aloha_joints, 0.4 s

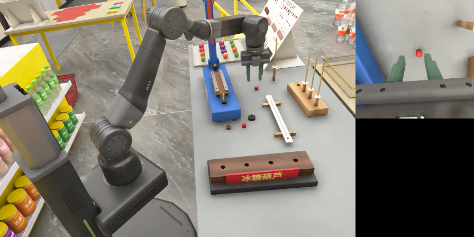R joints 10 51 49 0 80 -50, 692 -173 58, 0 0 -100, 65 -76 0, 37. Torso joints 328. Base. Camera -206 -726 664, 50 63 -60, 70 -70 -15
[0.168, 0.894, 0.856, 0.001, 1.389, -0.871, 0.34, 0.328, 0.000, 0.000, 0.000]

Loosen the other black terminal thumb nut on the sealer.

[0.100, 0.790, 0.938, 0.040, 1.384, -0.104, 0.34, 0.328, 0.000, 0.000, 0.000]
